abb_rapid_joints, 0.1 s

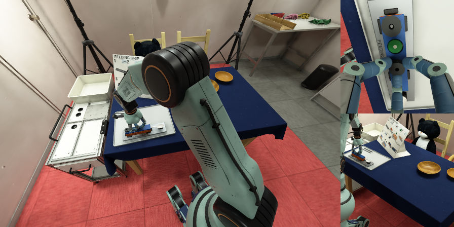R joints -17 29 95 -5 45 72, 480 156 74, 1 0 -100, 62 -78 0, 20, tips 0 -18 146, 15 9 146, -16 9 146. Torso joints 164. Camera 47 173 678, 55 -31 -78, -48 -87 0
MoveAbsJ [-17.3,29.1,95.3,-4.6,44.6,71.7], vmax, fine, tool0;
g_MoveTo 20.0;
Set_thumb [0.0,-18.1,146.0];
Set_index [15.2,8.8,146.2];
Set_middle [-16.1,9.2,145.7];
Set_torso [164.0];

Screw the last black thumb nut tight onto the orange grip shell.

MoveAbsJ [-17.1,29.3,95.2,-4.2,44.9,101.2], vmax, fine, tool0;
g_MoveTo 5.0;
Set_thumb [0.0,-8.0,141.5];
Set_index [2.6,0.7,139.2];
Set_middle [-4.3,0.9,139.0];
